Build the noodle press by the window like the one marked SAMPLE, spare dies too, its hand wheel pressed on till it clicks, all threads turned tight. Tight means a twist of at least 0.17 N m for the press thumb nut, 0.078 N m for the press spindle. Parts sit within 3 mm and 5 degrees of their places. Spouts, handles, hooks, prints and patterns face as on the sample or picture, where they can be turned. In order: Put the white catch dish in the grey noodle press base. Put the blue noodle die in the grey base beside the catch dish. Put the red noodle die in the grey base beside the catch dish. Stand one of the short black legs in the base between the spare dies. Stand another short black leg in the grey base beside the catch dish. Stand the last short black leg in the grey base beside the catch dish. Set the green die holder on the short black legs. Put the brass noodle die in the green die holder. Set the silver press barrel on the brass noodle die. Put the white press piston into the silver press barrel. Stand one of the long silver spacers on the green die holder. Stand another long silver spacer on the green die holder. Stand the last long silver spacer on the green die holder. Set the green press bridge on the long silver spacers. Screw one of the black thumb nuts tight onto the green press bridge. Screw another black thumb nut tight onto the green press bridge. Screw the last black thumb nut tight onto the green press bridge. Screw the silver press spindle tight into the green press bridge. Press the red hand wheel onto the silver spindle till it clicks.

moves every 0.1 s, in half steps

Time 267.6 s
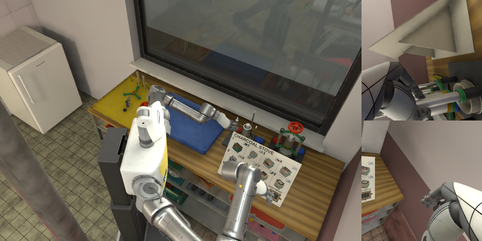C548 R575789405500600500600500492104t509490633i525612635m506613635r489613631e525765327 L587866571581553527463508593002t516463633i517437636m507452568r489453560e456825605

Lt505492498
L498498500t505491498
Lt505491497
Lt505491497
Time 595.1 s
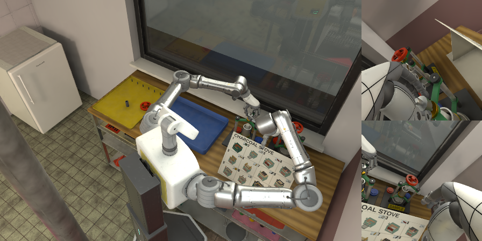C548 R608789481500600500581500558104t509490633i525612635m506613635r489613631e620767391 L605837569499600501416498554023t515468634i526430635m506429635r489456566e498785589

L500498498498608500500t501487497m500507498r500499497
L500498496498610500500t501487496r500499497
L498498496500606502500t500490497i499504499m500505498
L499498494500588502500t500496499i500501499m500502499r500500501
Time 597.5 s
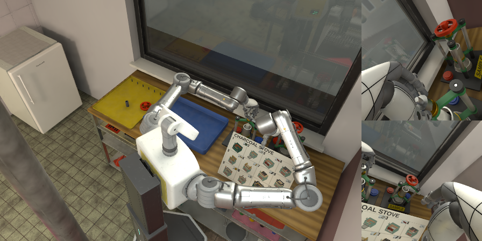C548 R608789481500600500581500558104t509490633i525612635m506613635r489613631e620767391 L605838569499600501404499472024t516468634i525427636m506427635r489456570e495788590

L498498498498602500500t500490497r500500497
L500498498498600500500t500489497i499508498m500508498r500500497
L500498498498598500500t500489497r500500497
L498496496498600500500t500488497r500499497
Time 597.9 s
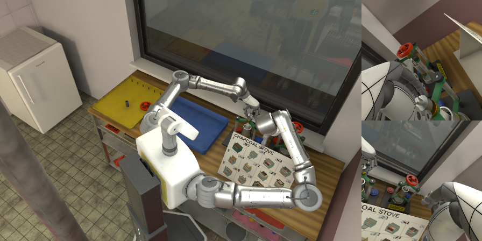C548 R608789481500600500581500558104t509490633i525612635m506613635r489613631e620767391 L605838569499600501410499543023t516468634i525429635m506429635r489456566e496786589

L498498496498604500500t501488497i500506499r500499497
L499498494500608500500t501487497r500499497
L499498494500610502500t501487496m500506498r500499497
L499498494500602502500t500492498i499503499m500503499r500500499
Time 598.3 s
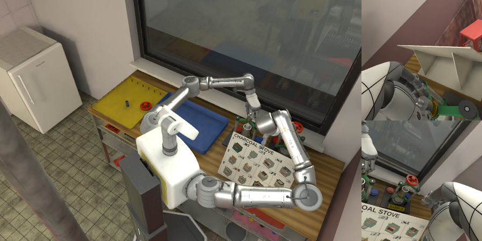C548 R608789481500600500581500558104t509490633i525612635m506613635r489613631e620767391 L605839570500600501465499594023t515469634i526430635m506429635r489455562e514789579

L497498492500582502500t500498500i499500500m500501500r500500501
L497496492502556502500t500499500i500499500m500499500r500501502
L495496493502528502500t500499500i500498500m500498500
Lt500499499r500500501
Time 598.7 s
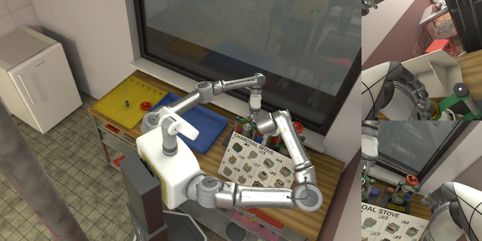C548 R608789481500600500581500558104t509490633i525612635m506613635r489613631e620767391 L606838569500600499508501600028t515473635i525429635m506429635r489456563e530786566

Li500498500m500498500
Lt500499499i500497500m500497500
L494498497502492500500t500498499i500498500
L494498497502474500500e473500527
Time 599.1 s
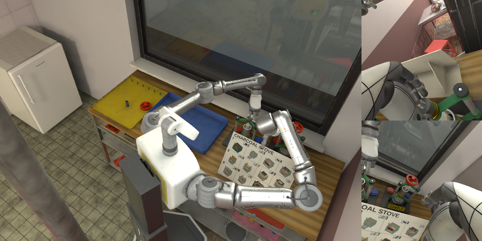C548 R608789481500600500581500558104t509490633i525612635m506613635r489613631e620767391 L606838569500600500506500600032t514475634i525426635m506425635r489455564e529786566

L494498499502450500500
L494498501502424500500t501496499
L494498503500408498500
L492496501498400496500t501496499e400498568
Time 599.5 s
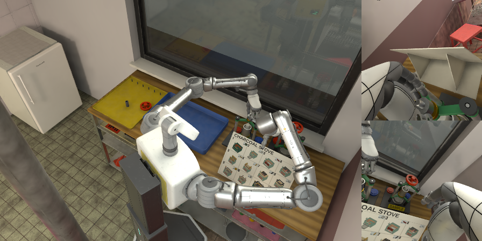C548 R608789481500600500581500558104t509490633i525612635m506613635r489613631e620767391 L606839569498600502458498591031t515473634i525426635m506425635r489455564e513788580

L494496499498398496500e406486554
L496498500500400496500t500498500
L498500498500402496500t500500501
L498498498500402496500t500502501r500500501
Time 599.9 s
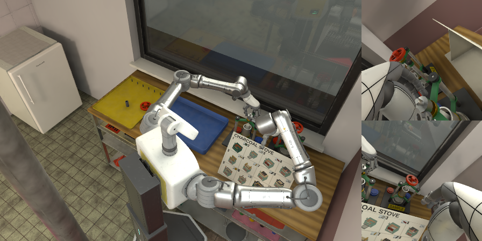C548 R608789481500600500581500558104t509490633i525612635m506613635r489613631e620767391 L605839569498600501408498540029t515471633i525426635m506425635r489455564e496783589

L496498498500404496500r500501503
L496498498500404496500t500502500i500499500r500501504
L496500498500402498500r500501505
L498498498502400498500
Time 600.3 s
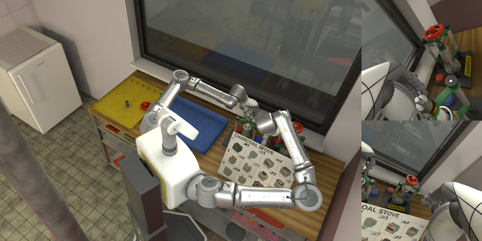C548 R608789481500600500581500558104t509490633i525612635m506613635r489613631e620767391 L605839569499600500404499472032t515473634i525425635m506425635r489457568e495785590

L500498498502404498500t500498500i500502500r500500503
L500496498502424498500t501496500i500504500e553510474
L498496500502452498500
L498496502504496500500t500497500i500498500
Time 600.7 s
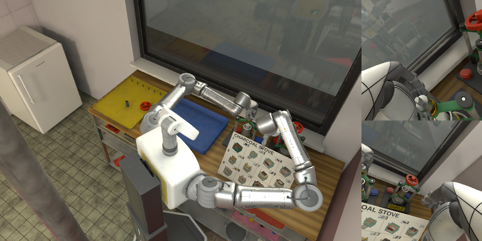C548 R608789481500600500581500558104t509490633i525612635m506613635r489613631e620767391 L605839569500600500432500426028t515470634i526427635m506425635r489457571e504787585

L496500502502538500500t500501500i500501500
L496500502500572500500t500496499i500503499m500503499r500500499e457492521
L496500502500590500500t500491498i499507499m500505499r500500497
L498498500500598500500t501488497i499507498m500507498
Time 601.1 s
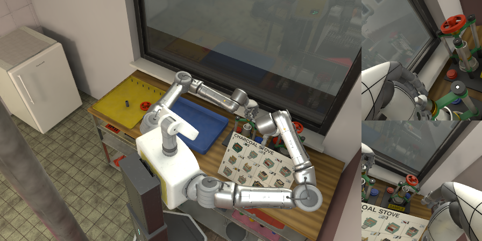C548 R608789481500600500581500558104t509490633i525612635m506613635r489613631e620767391 L605839569499600501408499462024t516468633i526427635m506426635r489456570e497786589

L498496500498600500500t500490497r500500497
L498496500498598500500t500489497i499507498r500500497
L500496498498596500500t500489497r500500497
L500496498498596500500t500489498i499507499r500499497
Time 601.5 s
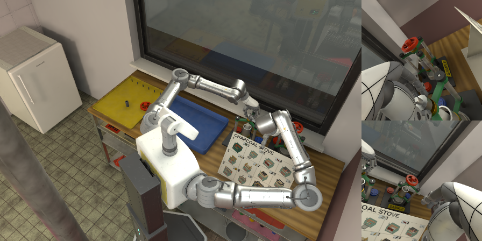C548 R608789481500600500581500558104t509490633i525612635m506613635r489613631e620767391 L605839569498600501405498531023t516467633i525428635m506428635r489456566e495782590

L500496496498598500500t500489497r500499497
L500496496498600500500t500488497r500499497
L499498494498600500500t500488497r500499497
L499498494500602500500t500488497
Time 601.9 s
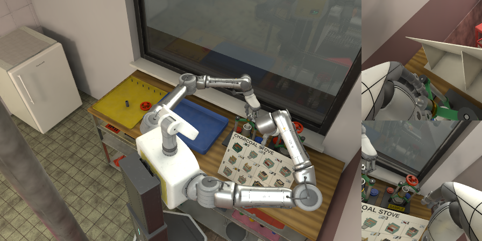C548 R608789481500600500581500558104t509490633i525612635m506613635r489613631e620767391 L605840570500600501449499586023t515468634i525429635m506428634r489455562e509787583

L499498494500596502500t500491498i500504499m500503499
L499498492500578502500t500497499i500501500m500501500r500500501
L497498492502556502500t500500499i500499500m500499500
L495498493502530502500t500499500
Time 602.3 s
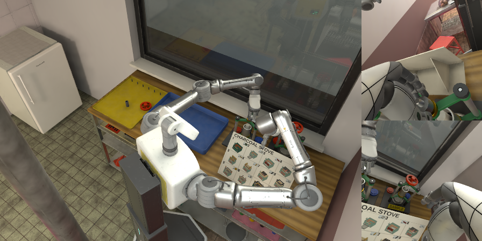C548 R608789481500600500581500558104t509490633i525612635m506613635r489613631e620767391 L606840569501600500503500600025t515471634i526430635m506429634r489455562e527786568

Lt500499500i500498500m500498500
L494498497i500498500m500498500
Lt500499499i500497500m500497500
Lm500499500
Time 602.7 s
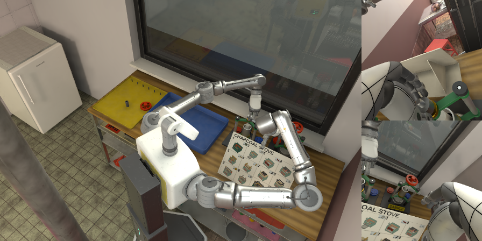C548 R608789481500600500581500558104t509490633i525612635m506613635r489613631e620767391 L606840569500600500507500600030t515473634i526427635m506426634r489455562e530786565

L494498497502496500500t500498499
L494498497502478500500m500501500e475498523
L494498499502452500500
L492496501500424500500t501497499
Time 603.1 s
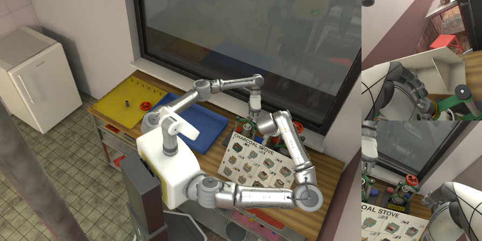C548 R609789481500600500581500558104t509490633i525612635m506613635r489613631e620767391 L606840569499600502491498600031t515474634i526425635m506426634r489455562e524786572

L492496501498404498500
L492496501498394496500t501496500e389494572
L494498499500392496500e403476556
L496498498500398498500t500498500
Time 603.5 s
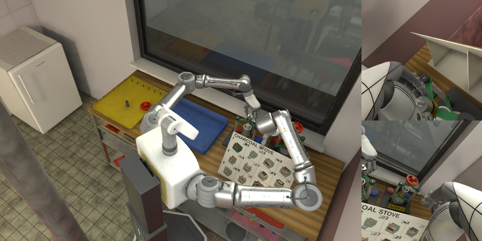C548 R608789481500600500581500558104t509490633i525612635m506613635r489613631e620767391 L605840570498600502427497568028t515470634i526425635m506426634r489455562e502784587

L498498496498404496500t500502500r500501502
L498498498498406496500e464504516
L496498498500408496500t500502500
L496498498500404496500t500502500m500499500r500501502
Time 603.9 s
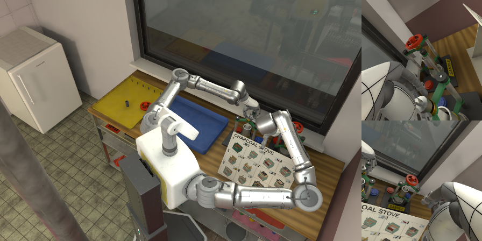C548 R608789481500600500581500558104t509490633i525612635m506613635r489613631e620767391 L605840569498600500400498506030t515472634i526425635m506426635r489456564e494782590

L498498498502398496500
L498498498502394498500
L500496498502392498500m500501500
L500496500502404498500t500498501m500499501r500500506
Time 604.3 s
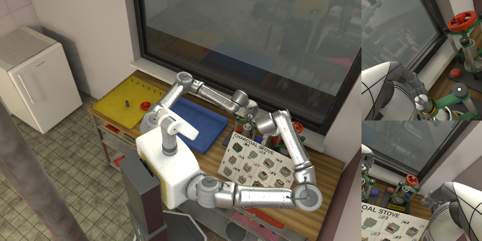C548 R608789481500600500581500558104t509490633i525612635m506613635r489613631e620767391 L605840569499600499423499437032t515474634i526425635m506425635r489456566e501787587

L498496500504424498500t501494501
L496498500504450500500t501491500
Lt500498499i500502500m500503499
Lt500494498i499506499m500507498r500500498
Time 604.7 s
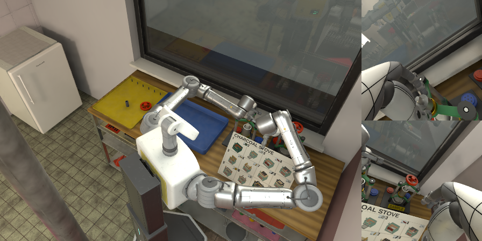C548 R608789481500600500581500558104t509490633i525612635m506613635r489613631e620767391 L605840569500600501452501412026t516468634i526425635m506425635r489457571e510789582

L496496502500498500500t501489496i499509498m500509497r500500497
Lt500491498i499507499m500505499r500500497
L498498500500500500500t500489497i499507499m500505499r500500497
L498498500500514500500t500489497r500500497
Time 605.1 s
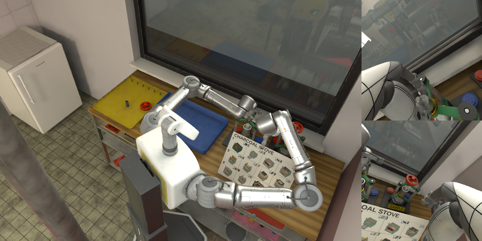C548 R608789481500600500581500558104t509490633i525612635m506613635r489613631e620767391 L605840569500600501452500412023t516467634i526427636m507428635r489456568e510789582

L496498500500536500500t501488496i499508498m500506498r500500497e476490515
L496498500500564500500t501488497r500499497
L498498500500590500500t501488497r500499497
L498498500498608500500t501486496i499509498m500507498r500499497
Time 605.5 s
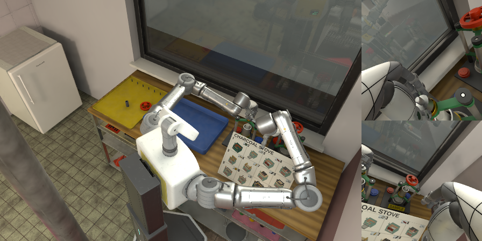C548 R608789481500600500581500558104t509490633i525612635m506613635r489613631e620767391 L605840569499600501420500440023t516467634i526428635m507429635r489456564e501787587

L498500498498616500500t501484495r500499497e451478523
L498500496498612500500t501482494i499510497m500508497
Re502504502 L498498496498600500500t501482494r500499498e498466502
L498498496498594500500t501482494i498510497r500499499
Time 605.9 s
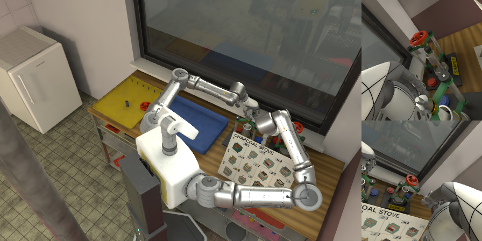C548 R608789481500600500581500558104t509490633i525612635m506613635r489613631e620767391 L605840570499600502401499514022t516467633i526428635m506429635r489454561e494781590

L498498496498594500500t501482495
L498498496498594502500t501482495e559522474
L499498492498586500500t501482495
L499496492498570500500t501482494
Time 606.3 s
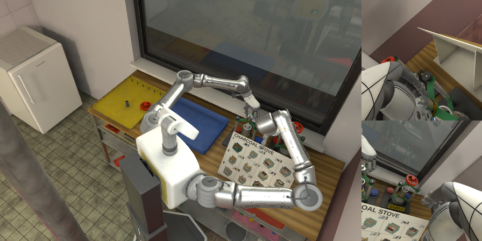C548 R608789481500600500581500558104t509490633i525612635m506613635r489613631e620767391 L605840570500600501431499572022t516468634i526429635m506429634r489454560e503784586

L497496492500560502500t501482494m500507498e564510463
L497496492500556502500t501481494i499508498
L497496492500556502500t501480494
L497498494500556502500t501481494m500506498
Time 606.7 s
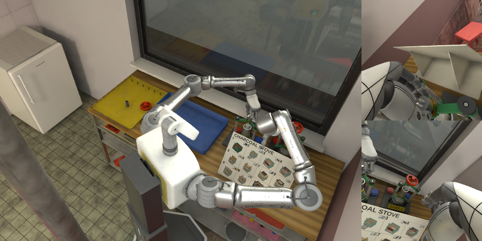C548 R608789481500600500581500558104t509490633i525612635m506613635r489613631e620767391 L606841570500600500466500594022t515469634i526430635m506430635r489454560e515786579

L497498494502556502500t501481494
L495498491502554502500t501481494
L495496491502540502500t501480494
L495496493502520502500t501480494m500505498
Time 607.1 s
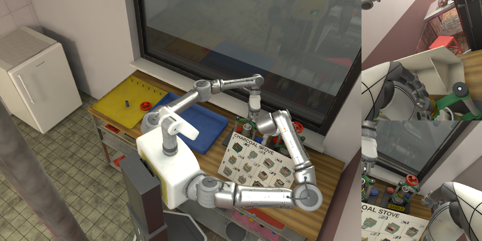C548 R608789481500600500581500558104t509490633i525612635m506613635r489613631e620767391 L606841569500600500502500600022t515469634i526430635m506431635r489454560e527786568

Lt502480494
Lt502479494
L492498497500500500500t502479494
Lt502480494
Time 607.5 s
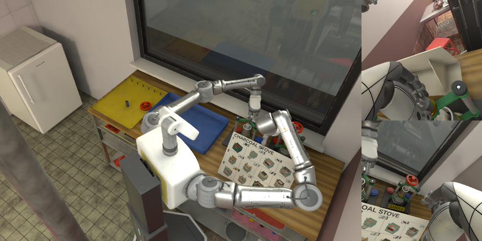C548 R608789481500600500581500558104t509490633i525612635m506613635r489613631e620767391 L606841570500600500505500600022t515469634i526430635m506431635r489454560e529785567

L494496495t502480494
Lt502480494
Lt502480494
Lt501489497i499504499m500503499
L495496493t500499500i500501500m500501500
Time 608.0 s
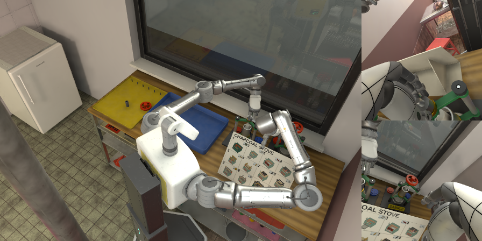C548 R608789481500600500581500558104t509490633i525612635m506613635r489613631e620767391 L606841570500600500505500600022t515469634i526430635m506430635r489454560e529785566

L495496491502500500500t500501500i500499500m500499500
hold
Lt500499499i500498500m500498500
Li500498500m500498500
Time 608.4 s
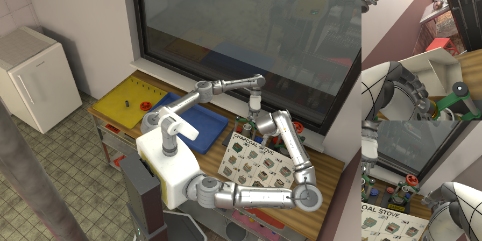C548 R608789481500600500581500558104t509490633i525612635m506613635r489613631e620767391 L606840569500600500505500600028t515474634i526429635m506429635r489454560e529785567

Lt500501499i500496500m500495500
Lm500496500
hold
hold
L494498499500502500500
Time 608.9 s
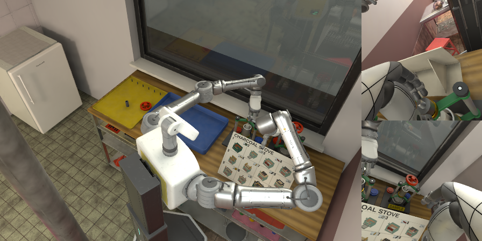C548 R608789481500600500581500558104t509490633i525612635m506613635r489613631e620767391 L606840569500600500505500600034t514475634i526425635m506425635r489454560e529785567

hold
hold
hold
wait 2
L494496501i500499500m500499500r500502505
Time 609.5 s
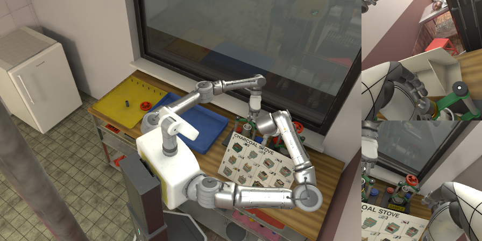C548 R608789481500600500581500558104t509490633i525612635m506613635r489613631e620767391 L606840569500600500506500600033t514475634i526425635m506425635r489454560e529785566

Lr501503507
L494498499r501503507
Lr500501506
hold
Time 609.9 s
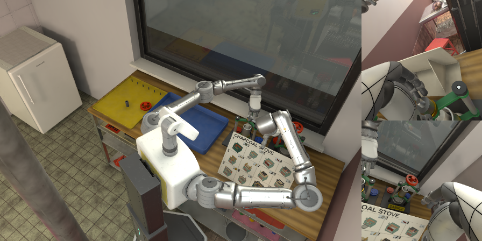C548 R608789481500600500581500558104t509490633i525612635m506613635r489613631e620767391 L606840569500600500506500600034t514475633i526424635m507424635r490457568e529785566

L494498497500498500500t500500501r500499503
L494498497500486500500t500499500
L494498499502472500500t500493499i499504500m500503500r500500499
L494498499500454498500t500499500i500499500m500499500r500500501
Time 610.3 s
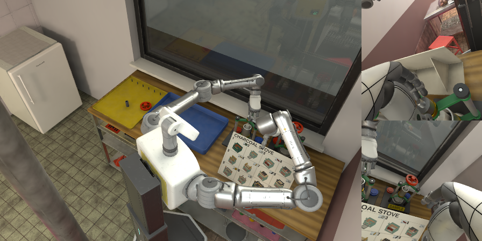C548 R608789481500600500581500558104t509490633i525612635m506613635r489613631e620767391 L606840569499600501496499600032t515473634i525425635m506425635r489456571e526786570

L492500499500442498500t500495500i500502500m500502500r500500499e433506557
L492498499498446498500t501489498i500504499m500504499r500500497
L494498499498458498500t501482495i499509498m500509497
L498498498498476498500t501483495r500500497
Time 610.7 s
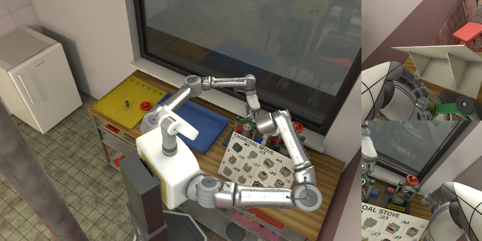C548 R608789481500600500581500558104t509490633i525612635m506613635r489613631e620767391 L605841570499600501460499592024t515469633i525429634m507428634r489457568e513786580

Lt501483495i499507499m500508498r500500497
Lt501484495r500500497
Lt501483495r500500497
Lt501483495r500499497
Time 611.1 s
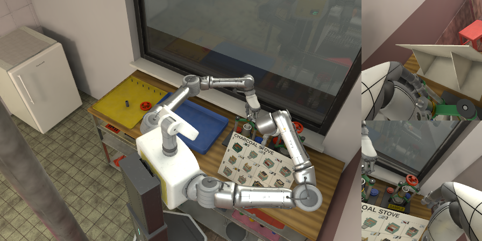C548 R608789481500600500581500558104t509490633i525612635m506613635r489613631e620767391 L605841569500600500457499590022t515469633i525430635m507429634r489456565e511787581

L498498496500514500500t501483495r500499497
L498498496500532500500t501483495
L498498496500542500500t501483495r500499498
L498498496500544500500t501483495
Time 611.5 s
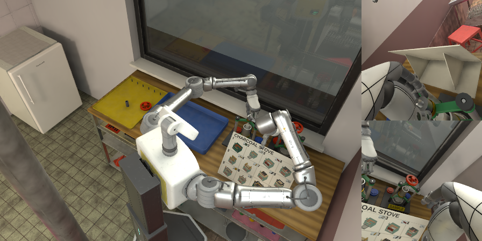C548 R608789481500600500581500558104t509490633i525612635m506613635r489613631e620767391 L605841570500600500474500596022t515469633i525430635m507429634r489455561e517787577

L498498496502544500500t501483495r500498499
L499498494502542500500t501483495
L499498494500528502500t501483495
L499496494500514502500t501483495
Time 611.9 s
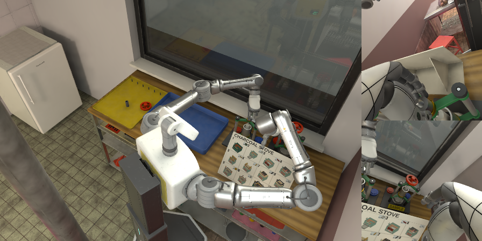C548 R608789481500600500581500558104t509490633i525612635m506613635r489613631e620767391 L605841570500600500500500600022t515469634i525430635m507429634r489453560e527786569

Lt501483495
L497498494t501483495
L494498497500500500500t501483495
Lt501483495
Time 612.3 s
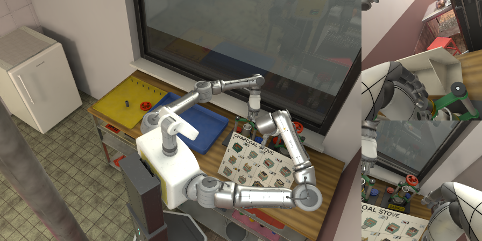C548 R608789481500600500581500558104t509490633i525612635m506613635r489613631e620767391 L605841570499600500502500600022t515468633i525430635m507429634r489453560e528786568

Lt501483495
Lt501483495
L494498497t501483495
Lt501483495
Lt501483495
Lt501483495
Lt501483495
Lt500491498i500503499m500504499
L496498496t500501500i500501500m500501500
L497496494500502498500i500499500m500499500
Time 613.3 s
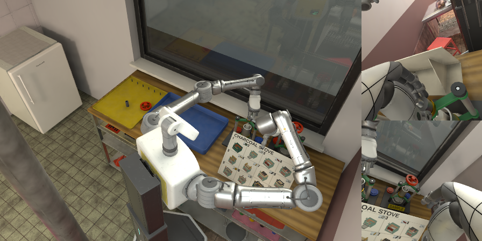C548 R608789481500600500581500558104t509490633i525612635m506613635r489613631e620767391 L605841570499600500502500600024t515470634i525430635m507429635r489453560e528786568

hold
L496498498t500499500i500498500m500498500
Lt500500499i500498500m500498500
Lt500502500i500497500m500497500
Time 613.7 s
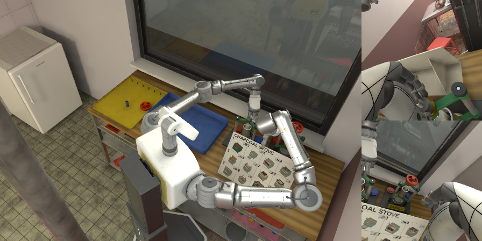C548 R608789481500600500581500558104t509490633i525612635m506613635r489613631e620767391 L605841569500600500502500600027t515472634i525428635m507427635r489453560e528786568

Lm500498500
hold
hold
Li500499500r500501501
Lt500501500i500498500m500499500r500502505
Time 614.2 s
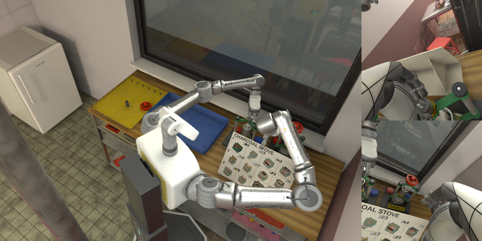C548 R608789481500600500581500558104t509490633i525612635m506613635r489613631e620767391 L605840569500600500503500600032t515473634i525426635m507425635r489454561e528786568

L496498498r500501506
Lt500501500r500501506
L496498498t500501500r500501505
Lr500501504
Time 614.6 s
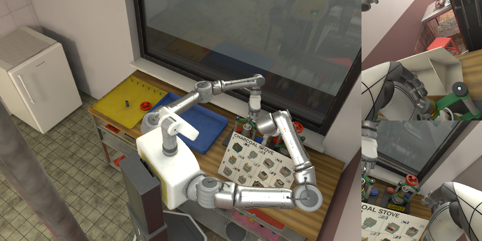C548 R608789481500600500581500558104t509490633i525612635m506613635r489613631e620767391 L606841569500600500503500600034t515474634i525424635m507424635r489456569e528786567

Lr500501503
hold
L494498499502494500500i500499500
L494498499502480500500t500495499i500501500m500502500r500500499
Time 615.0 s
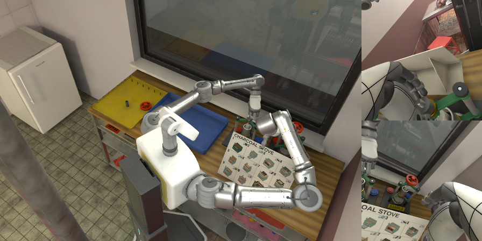C548 R608789481500600500581500558104t509490633i525612635m506613635r489613631e620767391 L606841569499600501499499600034t514474634i525424635m507424635r489457571e528786568

L494498499500462500500t500500501i500500501m500500501r500500501
L494498499498444498500t500497500i500501500m500501500r499500500
L494498499498440498500t500491498i500504499m500503499r500500498
L494496499498452498500t502481495i499510498m500510497r500500497e448502537
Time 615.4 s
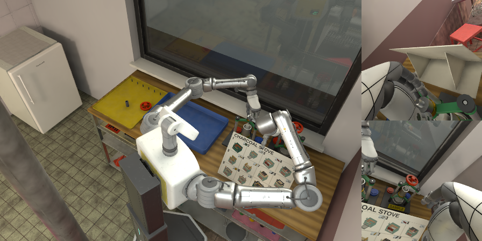C548 R608789481500600500581500558104t509490633i525612635m506613635r489613631e620767391 L605841569499600501463499593027t515470633i525427635m507427634r489457570e515789578

L496496498498470498500t502476492i499512497m500512496r500500497
L498496496500486498500t502478493r500500497
Lt502477493i499509498m499510497r500500497
Lt502478493r500500497
